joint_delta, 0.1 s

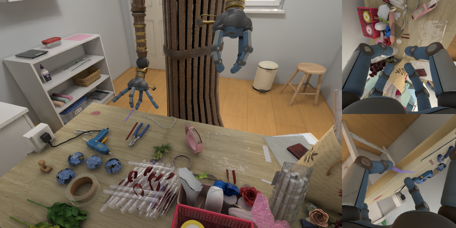R joints -6 -48 8 55 43 36 -1, -56 -450 732, 53 -46 -71, 54 -46 71, 44, tips 0 -32 179, 143 0 160, 0 32 179, -146 0 157. L joints 6 66 -120 115 23 -75 136, 423 -200 1108, 40 -30 -87, -92 -19 -35, 44, tips 0 32 179, 32 0 179, 0 -32 179, -31 0 179. Torso joints 699. Camera 868 -619 1361, -72 32 -61, 43 90 -3

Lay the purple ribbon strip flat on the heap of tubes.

R497502501497500500502491t500505500i503500497m500495500r500500500 L499500500499500500500501t500501500i501500500m500499500r500500500
